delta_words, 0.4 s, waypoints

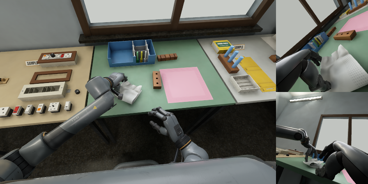R 64 523 217, -67 51 54, -8 -77 64, 30, tips 17 23 124, 26 70 125, 6 70 124, -13 40 67. L -93 557 417, 7 98 19, -33 21 -92, 64, tips 17 -7 124, 27 -87 125, 6 -87 124, -13 -40 66. Base. Camera 1363, 0 82 57, 100 0 0

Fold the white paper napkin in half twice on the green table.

R away 1t500500500i500500500m500500500r500500500 L right 36 down 2 near 13 cw 24 tipright 1 open 1t501500500i500500500m500500500r500500500 B500500500
